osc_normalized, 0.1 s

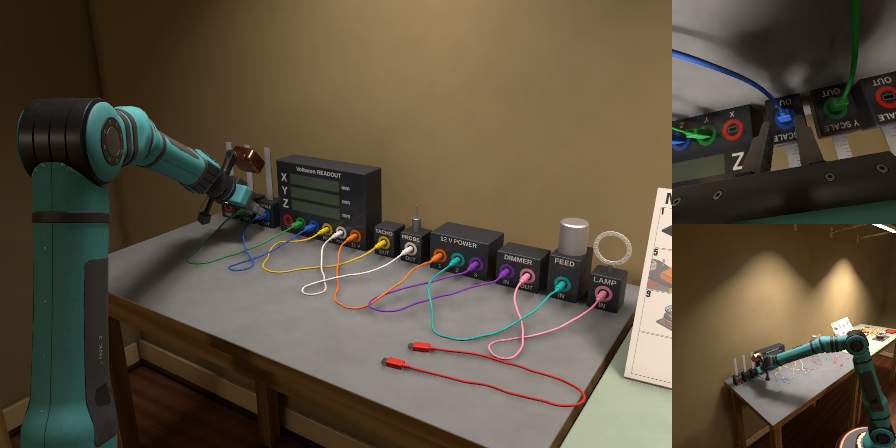R 662 613 58, 72 27 -64, -35 94 0, 26. Camera 23 -783 561, 50 80 -34, 84 -54 -3

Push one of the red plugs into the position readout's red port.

[-0.028, -0.137, 0.027, -0.012, 0.024, 0.074, 0.35]
